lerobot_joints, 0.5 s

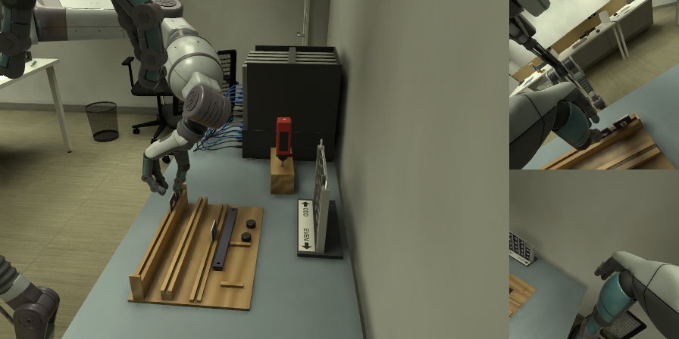R joints 16 124 23 119 102 -58 45, 605 -339 1339, 0 0 -100, 100 0 0, 119, tips 21 -14 152, 30 130 154, 6 130 155. L joints 109 42 -107 108 115 -90 -119, 514 158 906, 0 0 -100, 100 -1 0, 13, tips 21 -41 153, 30 -75 155, 6 -75 154. Torso joints 488. Base. Camera 808 -720 1433, -7 88 -47, 100 8 0
{"right_j1.pos": 16.1, "right_j2.pos": 124.0, "right_j3.pos": 23.3, "right_j4.pos": 119.0, "right_j5.pos": 101.7, "right_j6.pos": -57.8, "right_j7.pos": 44.8, "right_grip.pos": 100, "right_thumb_x.pos": 21.3, "right_thumb_y.pos": -13.6, "right_thumb_z.pos": 151.9, "right_index_x.pos": 29.9, "right_index_y.pos": 129.6, "right_index_z.pos": 153.6, "right_middle_x.pos": 5.8, "right_middle_y.pos": 130.3, "right_middle_z.pos": 154.5, "left_j1.pos": 108.5, "left_j2.pos": 42.4, "left_j3.pos": -106.5, "left_j4.pos": 107.8, "left_j5.pos": 114.9, "left_j6.pos": -89.7, "left_j7.pos": -118.7, "left_grip.pos": 11, "left_thumb_x.pos": 21.2, "left_thumb_y.pos": -41.1, "left_thumb_z.pos": 152.9, "left_index_x.pos": 29.7, "left_index_y.pos": -75.0, "left_index_z.pos": 154.5, "left_middle_x.pos": 5.5, "left_middle_y.pos": -74.9, "left_middle_z.pos": 154.5, "t1.pos": 488.4, "forward.pos": 0.0, "left.pos": 0.0, "turn_left.pos": 0.0}

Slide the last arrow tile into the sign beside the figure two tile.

{"right_j1.pos": 15.7, "right_j2.pos": 124.1, "right_j3.pos": 23.2, "right_j4.pos": 119.1, "right_j5.pos": 101.6, "right_j6.pos": -57.6, "right_j7.pos": 44.8, "right_grip.pos": 100, "right_thumb_x.pos": 21.2, "right_thumb_y.pos": -13.5, "right_thumb_z.pos": 151.9, "right_index_x.pos": 30.0, "right_index_y.pos": 129.5, "right_index_z.pos": 153.6, "right_middle_x.pos": 5.7, "right_middle_y.pos": 130.2, "right_middle_z.pos": 154.5, "left_j1.pos": 107.5, "left_j2.pos": 41.7, "left_j3.pos": -107.4, "left_j4.pos": 106.8, "left_j5.pos": 113.9, "left_j6.pos": -88.9, "left_j7.pos": -119.9, "left_grip.pos": 11, "left_thumb_x.pos": 21.4, "left_thumb_y.pos": -41.8, "left_thumb_z.pos": 153.0, "left_index_x.pos": 29.7, "left_index_y.pos": -75.1, "left_index_z.pos": 154.5, "left_middle_x.pos": 5.5, "left_middle_y.pos": -74.7, "left_middle_z.pos": 154.5, "t1.pos": 489.8, "forward.pos": 0.1, "left.pos": 0.0, "turn_left.pos": 0.0}
